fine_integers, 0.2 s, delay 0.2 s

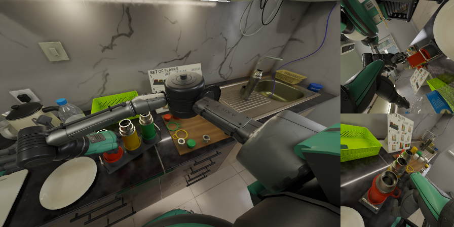R 393 88 156, 12 8 -99, 42 -91 -2, 21, tips 17 22 107, 17 71 109, 6 44 64, -10 42 57, -22 41 52. L 440 273 230, 69 -70 -20, 71 71 -1, 96, tips 15 12 123, 22 -105 124, 4 -106 125, -13 -107 121, -28 -105 102. Base. Head -23 40. Camera 94 -33 552, 68 -30 -67, -39 -92 1
39314,8803,15615,-30138,-6680,-2082,2097,1669,2164,10695,1678,7128,10860,608,4394,6412,-1024,4224,5712,-2206,4096,5186,44008,27319,23006,6915,16736,-5710,9600,1509,1203,12275,2164,-10534,12391,402,-10649,12522,-1288,-10720,12150,-2835,-10454,10214,0,0,0,-3964,6987

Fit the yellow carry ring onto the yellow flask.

38349,7592,16702,-30099,-6889,-2003,5434,1742,-280,12418,1499,9476,12547,607,4344,7368,-1021,4075,6394,-2114,3915,5853,44008,27331,22995,6914,16735,-5710,9600,1521,1272,12270,2115,-10560,12399,378,-10641,12527,-1285,-10718,12153,-2858,-10470,10240,-2,11,0,-3966,6986
